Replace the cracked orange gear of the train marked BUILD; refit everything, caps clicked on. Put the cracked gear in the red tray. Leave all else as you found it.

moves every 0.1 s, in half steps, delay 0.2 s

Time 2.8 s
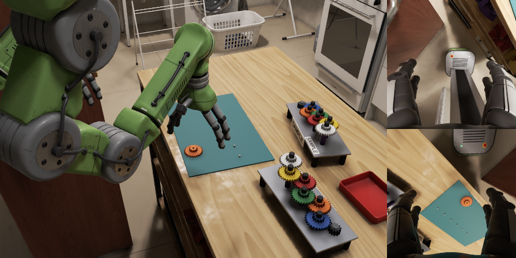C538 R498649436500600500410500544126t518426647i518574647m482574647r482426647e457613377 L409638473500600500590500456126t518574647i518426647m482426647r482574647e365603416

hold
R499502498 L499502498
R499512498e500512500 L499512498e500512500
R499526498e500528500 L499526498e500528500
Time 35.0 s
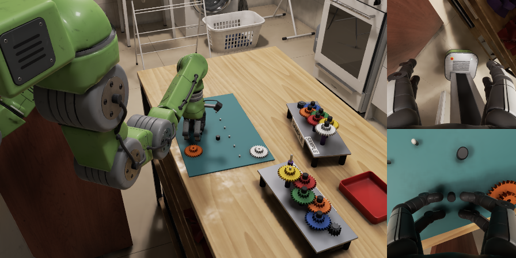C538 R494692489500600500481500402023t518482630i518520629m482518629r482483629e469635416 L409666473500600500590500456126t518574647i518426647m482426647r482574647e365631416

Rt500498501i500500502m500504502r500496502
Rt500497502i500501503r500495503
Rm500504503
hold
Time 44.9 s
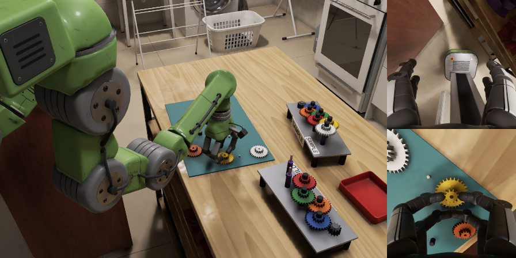C538 R514690459500600499438500422021t518482630i518519631m482506630r482494630e470640397 L409666473500600500590500456126t518574647i518426647m482426647r482574647e365631416

R499500498t500498500i500502500m500502500r500498500
Rt500498500i500502500m500502500r500498500
Rt500495500i500506500m500507500r500493500
Rt500489500i500512500m500517500r500483500
Rt500488501i500514500r500484500
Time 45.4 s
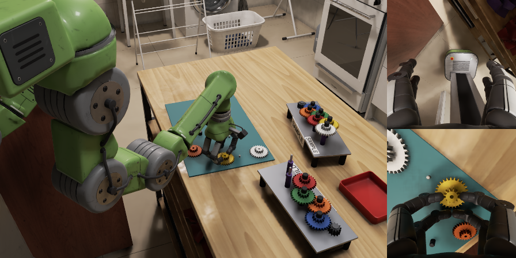C538 R514690459500600499438500422027t518479630i518522630m482509631r482491631e470640397 L409666473500600500590500456126t518574647i518426647m482426647r482574647e365631416

Rt500491501i500512500
Rt500493501i500501500
Rt500501501i500494501
Rt500503500
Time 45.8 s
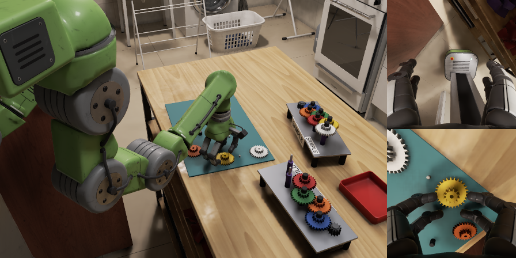C538 R514690459500600500438500422051t518468630i518535630m482525631r482476631e470640397 L409666473500600500590500456126t518574647i518426647m482426647r482574647e365631416

Rt500505500i500498500
Rt500498501m500499500r500501500
Rt500502499i500494497m500492497r500508497
Rt500506498i500488496m500490496r500510496
Rt500509497i500485495m500485494r500515494
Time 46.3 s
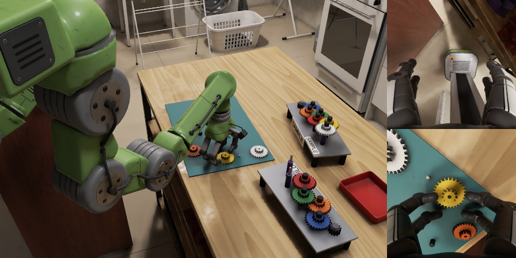C538 R514690459500600500438500422044t518471630i518531631m482525631r482475631e470640397 L409666473500600500590500456126t518574647i518426647m482426647r482574647e365631416

Rt500508498m500493497r500507497
Rt500499502i500504503m500510503r500490503
Rm500513505
Rt500495503i500508504
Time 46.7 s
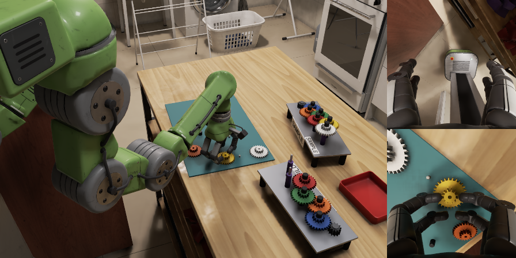C538 R514691459500600499438500422023t518479628i518518626m482512626r482488626e470640397 L409666473500600500590500456126t518574647i518426647m482426647r482574647e365631416

Rt500498501i500503501
hold
hold
Rt500499501
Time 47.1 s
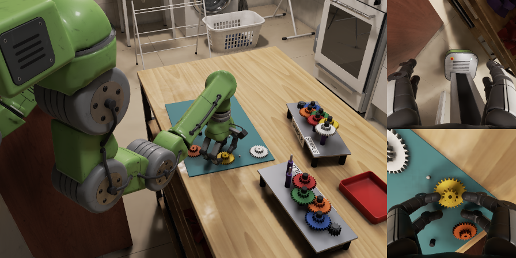C538 R514690459500600500438500422034t518475631i518525630m482525631r482475630e470640397 L409666473500600500590500456126t518574647i518426647m482426647r482574647e365631416

hold
R499490498t500497501i500502501m500502500r500498501
R499472498i500502500
R505454493500504500500t500499499i500501500r500499500
R518442483500508500500t500501499
R532436469500516500500t500504499i500498499m500498499r500502499
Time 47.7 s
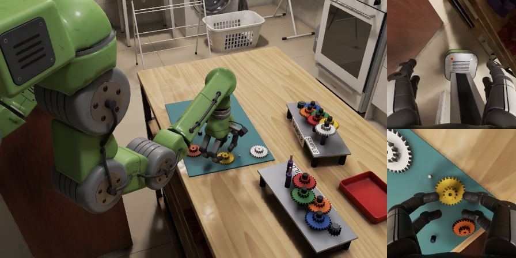C538 R514685459500600500437500422038t518472631i518527631m482526631r482473631e470638397 L409666473500600500590500456126t518574647i518426647m482426647r482574647e365631416

R546436458500528500500t500506499i500494498m500494498r500506498
R554442449500534500500t500501500i500499500m500499500r500501500
R557446447500536500500t500502499i500496499m500496499r500504499e523460490
R559446445500536500500t500499500i500499501m500499501r500501501
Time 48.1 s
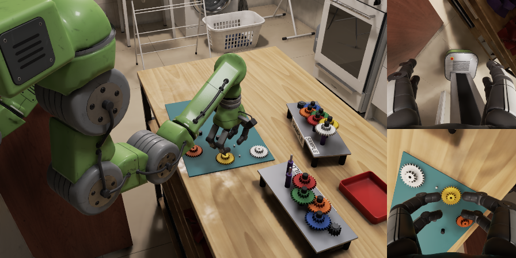C538 R523673451500600500425500434030t518477630i518523629m482523629r482477629e474632395 L409666473500600500590500456126t518574647i518426647m482426647r482574647e365631416

R560448444498536501500i500499500m500499500r500501500
R559454445497536500500t500502500i500495499m500495499r500505499
R560454447499536498500t500504501i500498501m500498501r500502501
R560462444499536498500t500502500i500497500m500497500r500503500
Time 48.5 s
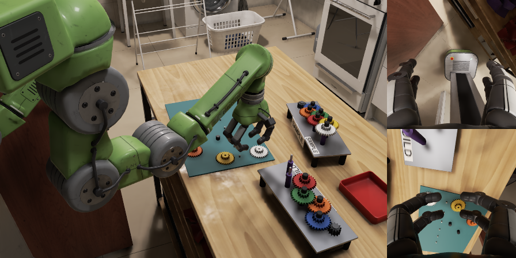C538 R535662440500600500410500456029t518476630i518522630m482522630r482478630e479624393 L409666473500600500590500456126t518574647i518426647m482426647r482574647e365631416

R559470443500536500500t500501500i500500501m500500501r500500501
R559482443500536500500t500501499i500498499m500498499r500502499
R560492444499536498500t500504498i500493497m500493497r500507497
R560502444499536498500t500501500i500499500m500498500r500501500
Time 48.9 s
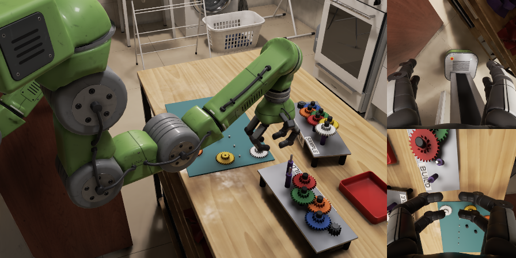C538 R548656428500600501402500481024t518479630i518520630m482519630r482481630e486620391 L409666473500600500590500456126t518574647i518426647m482426647r482574647e365631416

R559508445499536498500t500500501i500501501m500502501r500498501
R551508452499532498500m500504502
R538506462499524498500i500502501r500498501
R524504476500516497500
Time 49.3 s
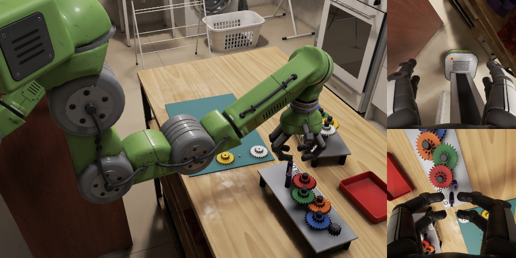C538 R561658418500600500400500506021t518481630i518518630m482518630r482481630e494620389 L409666473500600500590500456126t518574647i518426647m482426647r482574647e365631416

R508500488
hold
R497498500500500500500
hold
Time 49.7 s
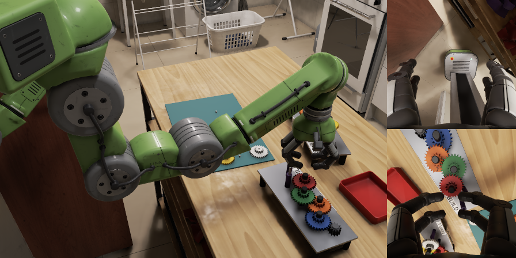C538 R564658414500600500401500513022t518480630i518519630m482519630r482481630e496621388 L409666473500600500590500456126t518574647i518426647m482426647r482574647e365631416

R497498500
R497506500
R497524500
R497536500e494520499
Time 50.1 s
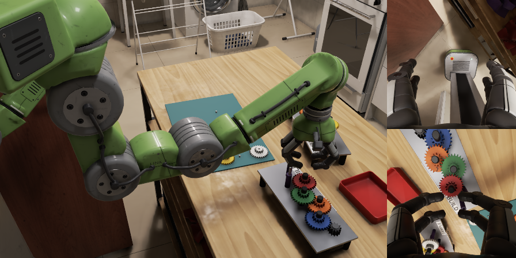C538 R564659414500600500401500513022t518480630i518519630m482519630r482481630e496622389 L409666473500600500590500456126t518574647i518426647m482426647r482574647e365631416

R497538500e493518498
R497530500t500506500i500495500m500495500r500505500
R496518498
R497506500m500495500
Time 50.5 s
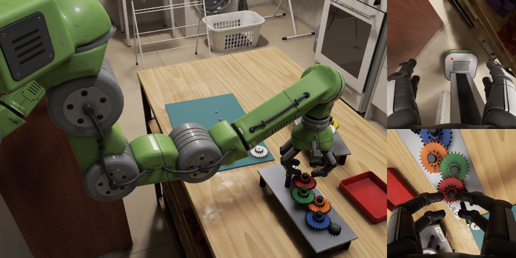C538 R564667415500600500401500513021t518481630i518518630m482519630r482481630e495626388 L409666473500600500590500456126t518574647i518426647m482426647r482574647e365631416

Rt500503500i500495500m500495500r500505500
Rm500495500r500505500
Rt500498500i500498500m500495500
Rt500497500i500501500m500495500r500505500
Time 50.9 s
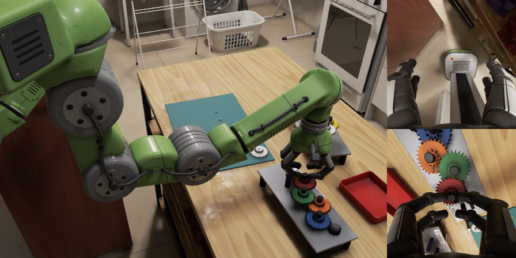C538 R564667415500600500401500513010t518487630i518513630m482512631r482488630e495626388 L409666473500600500590500456126t518574647i518426647m482426647r482574647e365631416

Rm500495500r500505500
Rm500495500r500505500
Rt500501501i500500501m500499500r500500499
Rt500504499i500495498m500496497r500504497
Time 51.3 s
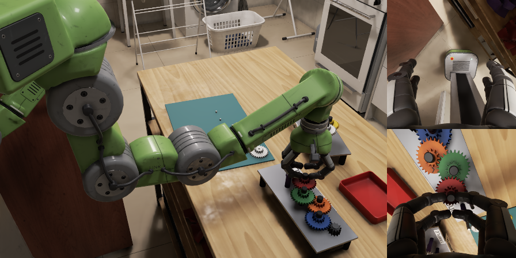C538 R564667415500600500401500513013t518485630i518514630m482507631r482493631e495626388 L409666473500600500590500456126t518574647i518426647m482426647r482574647e365631416

Rt500507497i500491496m500492494r500508494
Rt500508496i500488493m500489492r500511493
Ri500489495m500490494
Rt500507497i500488495m500489494r500511494
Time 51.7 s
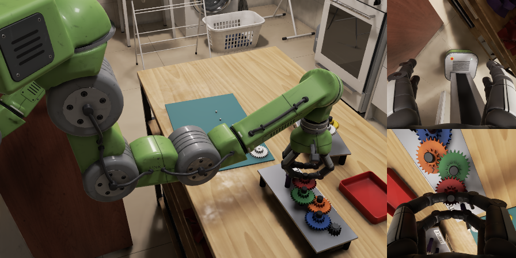C538 R564668415500600500401500513008t518488629i518512629m482505629r482494629e495626388 L409666473500600500590500456126t518574647i518426647m482426647r482574647e365631416

R498496497
R498494497t500507497
R499490498
R499486498
R499476498
R497464500e501470502 Le501502502
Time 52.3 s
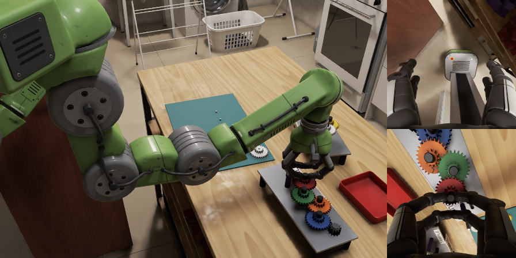C538 R564667415500600500401500513008t518487630i518512631m482505629r482494629e495626388 L409666473500600500590500456126t518574647i518426647m482426647r482574647e365631416

R496458498t500509495i500487492m500488493r500512494
R497460500
R497472500
R497484500
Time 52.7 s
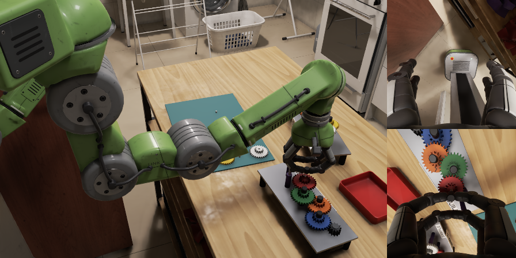C538 R564660414500600500401500513007t518488630i518511630m482505630r482495629e495620388 L409666473500600500590500456126t518574647i518426647m482426647r482574647e365631416

hold
hold
hold
R485496517500494500500t500507496i500489494m500489494r500510494
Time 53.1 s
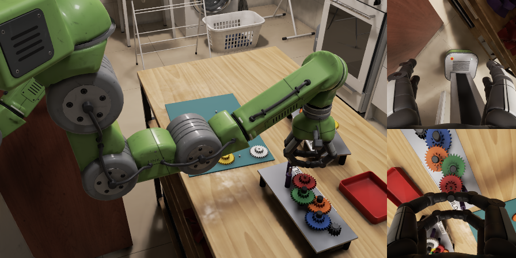C538 R564658414500600500401500513007t518488630i518511630m482505630r482495630e495619388 L409666473500600500590500456126t518574647i518426647m482426647r482574647e365631416

R472494538500486500500i500490495m500490495r500509495
R455492562500478500500t500506497i500491496m500491496r500508496
R443492579500472500500m500492496r500507496
R436496590500468500500t500505497i500492496r500507496
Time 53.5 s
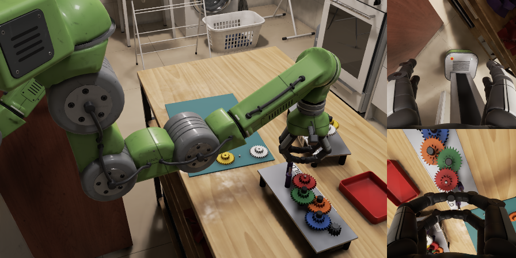C538 R559657422500600500400500504007t518488630i518512630m482506630r482495630e493618391 L409666473500600500590500456126t518574647i518426647m482426647r482574647e365631416

R433502592500468500500
R433514592501468502500m500493496
R436526590501468502500r500507497
R437532588501468502500t500505498
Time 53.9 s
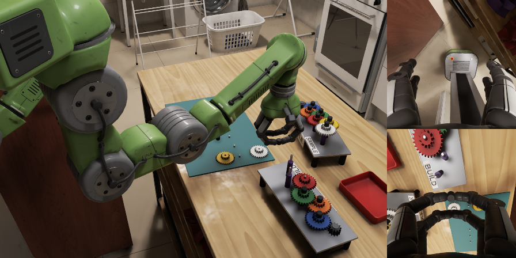C538 R546658441500600499402500482008t518488630i518512631m482506631r482495630e487619397 L409666473500600500590500456126t518574647i518426647m482426647r482574647e365631416

R436532590503468500500r500506497
R435532588502470499500
R435532588502468499500i500493496
R436534587503468500500
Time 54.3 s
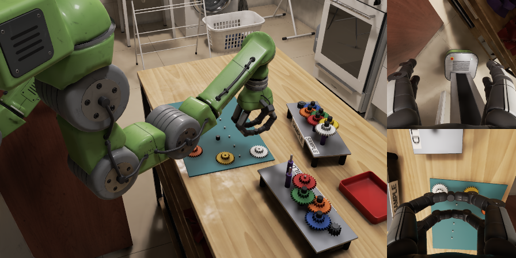C538 R533665460500600499409500460008t518487631i518512631m482506631r482494630e483623405 L409666473500600500590500456126t518574647i518426647m482426647r482574647e365631416

R437534588503468500500
R437534588503470500500
R437532588502470499500
R437534588502468499500
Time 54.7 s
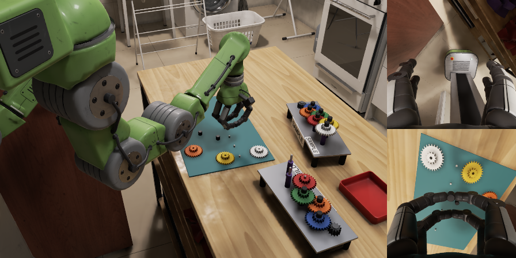C538 R520672478500600499420499440008t518487631i518512631m482506631r482494630e480625415 L409666473500600500590500456126t518574647i518426647m482426647r482574647e365631416

R437534588503468500500
R441536583503470500500
R447538575503472500500
R463544553503480500500
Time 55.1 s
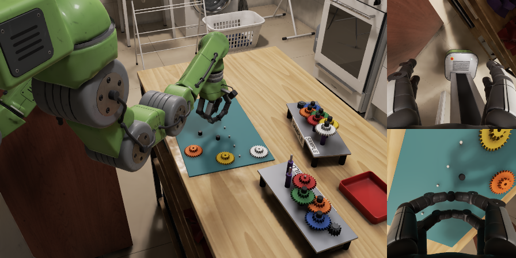C538 R507680497500600499436499423008t518487631i518512631m482506631r482494630e477624427 L409666473500600500590500456126t518574647i518426647m482426647r482574647e365631416

R480548529
R493542511504498499500
R498532501t500504498i500494498m500495497r500505498
R500516497t500501499i500498499m500498499r500502499
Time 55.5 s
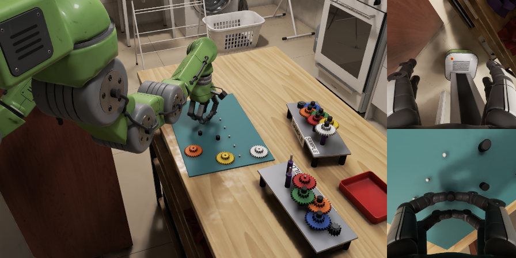C538 R502690505500600499443499418008t518487631i518512631m482506631r482494630e475623433 L409666473500600500590500456126t518574647i518426647m482426647r482574647e365631416

R502506496t500499500i500501500m500501500r500499500
Rt500499500m500501500r500499500
R500500497500500500500t500498500i500502500m500502500r500498500
R500500497t500497500i500502500m500503500r500498500
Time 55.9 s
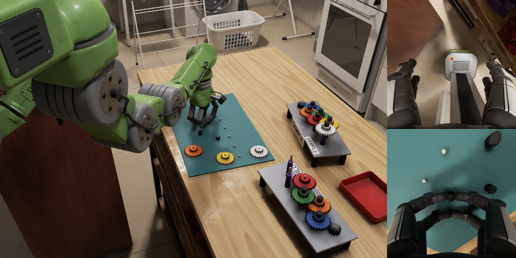C538 R502692505500600500443500418011t518486631i518513631m482507631r482493631e475624432 L409666473500600500590500456126t518574647i518426647m482426647r482574647e365631416

Rt500494500i500506500m500507500r500493500
Rt500491501i500509500m500514500r500488500
Rt500492501i500510500m500515500r500486500
Rt500494500i500508500r500491500
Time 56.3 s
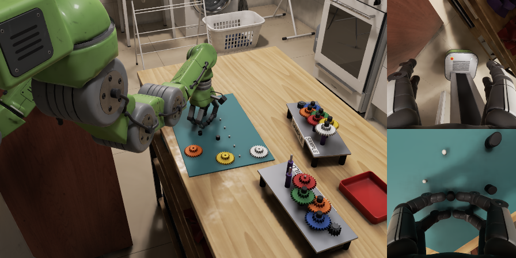C538 R502692505500600500443500418020t518481631i518518631m482513630r482488630e475624432 L409666473500600500590500456126t518574647i518426647m482426647r482574647e365631416

Rt500496500i500502500m500503500r500497500
Ri500498500m500498500r500501500
Rt500502500i500498500m500498500
Rt500505500i500499500m500499500
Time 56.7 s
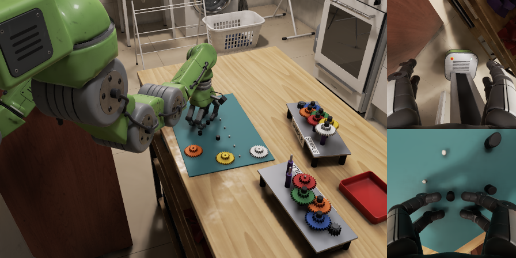C538 R502692505500600500443500418032t518475630i518523630m482521630r482480630e475624432 L409666473500600500590500456126t518574647i518426647m482426647r482574647e365631416

Rt500507499i500497499m500497499r500504499
Rt500507498i500495497m500495497r500506497
Ri500495498m500495498
Rt500503499i500496498
Rt500497501i500501502m500502502r500496502
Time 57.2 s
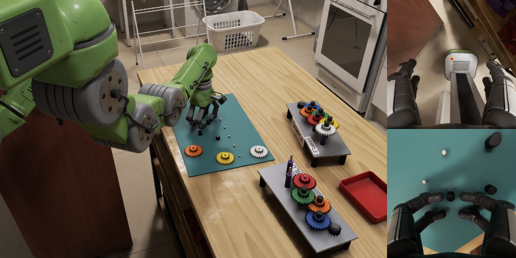C538 R502692505500600500443500418020t518483629i518519629m482518629r482484629e475624432 L409666473500600500590500456126t518574647i518426647m482426647r482574647e365631416

Rt500497502r500495503
Rt500497502m500503502
hold
R500498497
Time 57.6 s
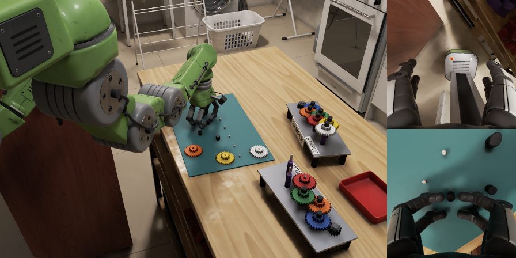C538 R502692505500600500443500418022t518481630i518519630m482518630r482482630e475624432 L409666473500600500590500456126t518574647i518426647m482426647r482574647e365631416

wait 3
R500478497t500497500i500502500m500502500r500498500
R502458496
R509444485500504500500r500498500
R518444465500510500500i500501500m500502500r500498500
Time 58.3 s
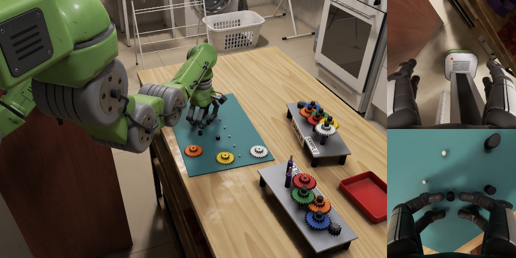C538 R502689505500600500443500418024t518480631i518520630m482520630r482480630e475623432 L409666473500600500590500456126t518574647i518426647m482426647r482574647e365631416

R538448442500520500500
R552456420498528501500t500499500i500501500m500502500r500498500
R560462411498532501500
R560466409498532501500t500498500i500502500
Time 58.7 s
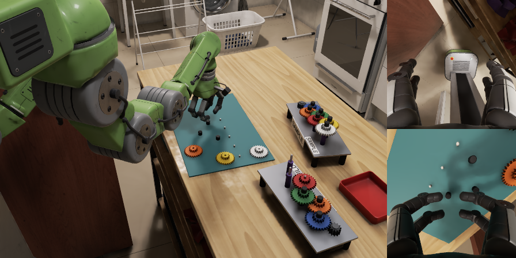C538 R508678497501600501435501424027t518478631i518521630m482522630r482478631e477625424 L409666473500600500590500456126t518574647i518426647m482426647r482574647e365631416

R561468410497532500500m500501500r500499500
R561466410497532500500i500502500m500501500r500499500
R560466409497532500500m500501500r500499500
R562466407498532501500t500499500m500502500r500498500
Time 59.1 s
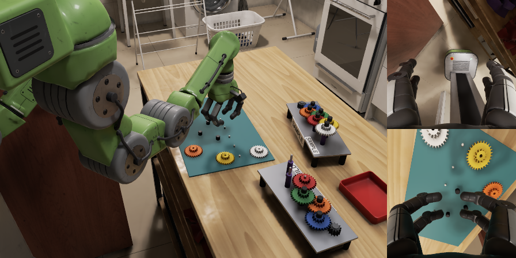C538 R520671478501600501420501440030t518477630i518523630m482523631r482477631e480626413 L409666473500600500590500456126t518574647i518426647m482426647r482574647e365631416

R562468407498532501500i500501500
R562468407497532500500t500498500i500501500
R560468409496532501500t500499500
R560468409497532502500
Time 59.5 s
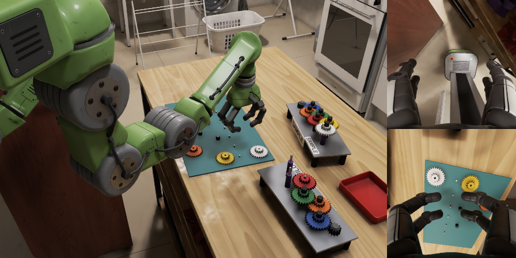C538 R533664460500600501408501460032t518476630i518524630m482525631r482475631e483624404 L409666473500600500590500456126t518574647i518426647m482426647r482574647e365631416

R562468407498532501500
R562472407497532500500
R562482407499532498500
R562494407499532498500
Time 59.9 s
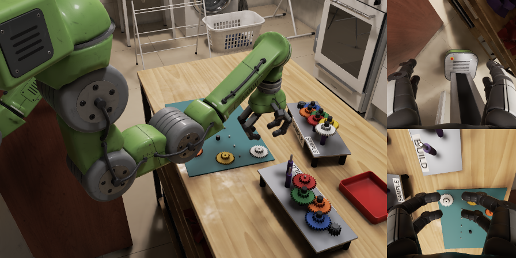C538 R546658441500600501402500482034t518475630i518525630m482525631r482475631e488620397 L409666473500600500590500456126t518574647i518426647m482426647r482574647e365631416

R559510410499532498500
R555518418497530500500
R543518435499524498500
R528514455500516500500
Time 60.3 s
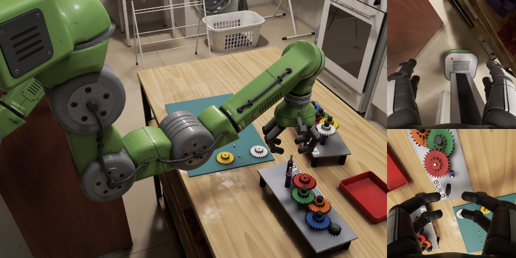C538 R559658422500600500400500505034t518475630i518525630m482525631r482475631e494621390 L409666473500600500590500456126t518574647i518426647m482426647r482574647e365631416

R513508477
R501500492499502498500
hold
hold
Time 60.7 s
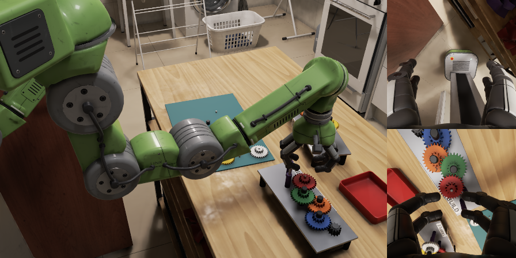C538 R565661414499600500401499515034t518475630i518525630m482525631r482475631e496622388 L409666473500600500590500456126t518574647i518426647m482426647r482574647e365631416

hold
hold
R497500500
R496500501
R496498501
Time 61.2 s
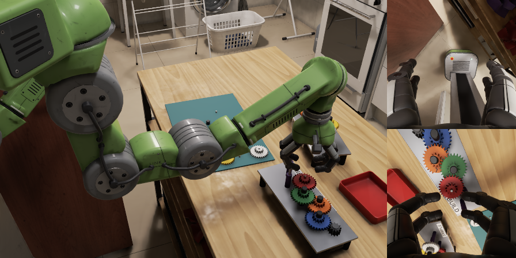C538 R565661414500600500401500515034t518475630i518525630m482525631r482475631e496622388 L409666473500600500590500456126t518574647i518426647m482426647r482574647e365631416

hold
hold
hold
R496508498500490500500
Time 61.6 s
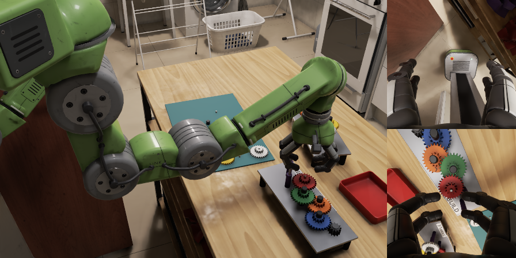C538 R564661415500600500401500515034t518475630i518525630m482525631r482475631e496622388 L409666473500600500590500456126t518574647i518426647m482426647r482574647e365631416

R494520499500482500500e493504498
R494528499500480500500e492508496
R497528500500486500500e493512498
R497528500502492499500
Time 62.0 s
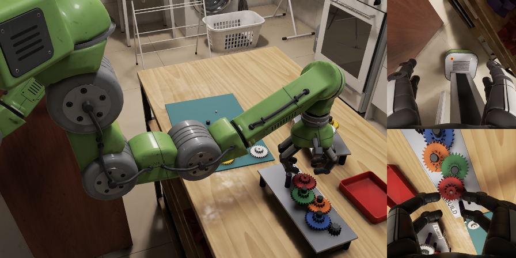C538 R564664414500600500400500505034t518475630i518525630m482525631r482475631e495623388 L409666473500600500590500456126t518574647i518426647m482426647r482574647e365631416

R497524500t500503500i500497500m500497500r500503500
R496516498t500506500i500495500m500495500r500505500
R496508498r500505500
Ri500495500m500495500r500505500
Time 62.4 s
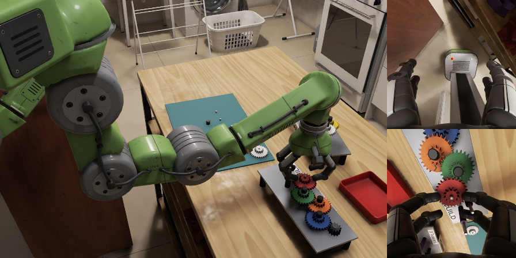C538 R564670415500600500400500502029t518477630i518523630m482523631r482477631e494626388 L409666473500600500590500456126t518574647i518426647m482426647r482574647e365631416

Ri500496500m500495500r500505500
Rt500497500i500496500m500495500r500505500
Ri500501500m500495500r500505500
Rm500495500r500505500
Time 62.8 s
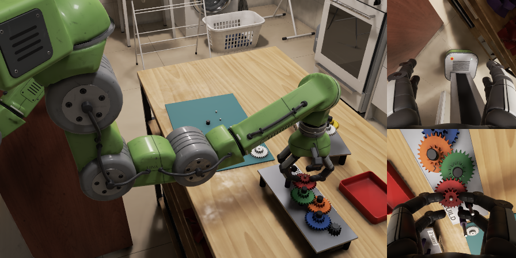C538 R564670415500600500400500502023t518480630i518519630m482517631r482483631e494626388 L409666473500600500590500456126t518574647i518426647m482426647r482574647e365631416

R499502498i500502501m500495500r500505500
Rm500495500r500505500
Rm500495500r500505500
Rm500495500r500505500
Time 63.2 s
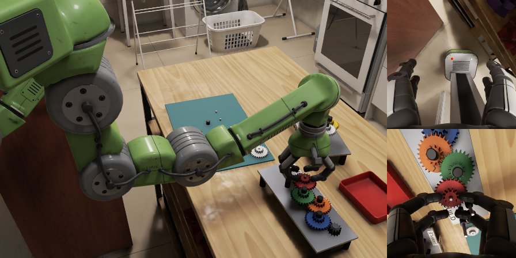C538 R564670415500600500400500502026t518478630i518520630m482512631r482489631e494626388 L409666473500600500590500456126t518574647i518426647m482426647r482574647e365631416

Rm500495500r500505500
Rt500503501i500500501m500499500r500501500
Rt500506499i500496499m500496497r500504497
Rt500509498i500491497m500492494r500508494
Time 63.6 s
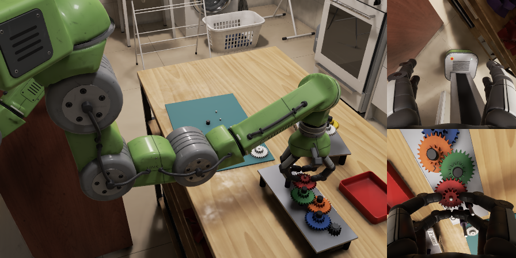C538 R564670415500600500400500502025t518478630i518520630m482507631r482493631e494626388 L409666473500600500590500456126t518574647i518426647m482426647r482574647e365631416

Rt500509496i500488494m500489492r500511492
Rt500507497i500488495m500490494
Rt500509497i500487495m500489494r500511494
hold
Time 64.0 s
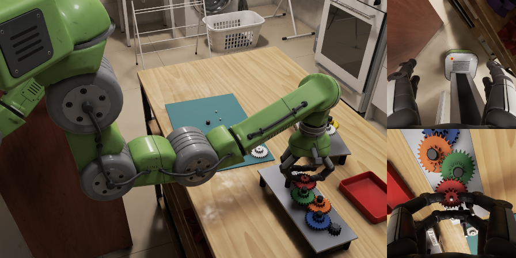C538 R564670415500600500400500502021t518482629i518519629m482506629r482494629e494626388 L409666473500600500590500456126t518574647i518426647m482426647r482574647e365631416

hold
hold
R497488500
R497472500
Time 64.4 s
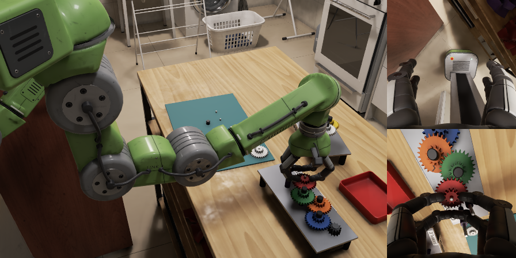C538 R564670415501600500400501502021t518482630i518519630m482506630r482494630e494626388 L409666473500600500590500456126t518574647i518426647m482426647r482574647e365631416

R497460500500500500500
R496456498i500486493
R496456498
R496456501
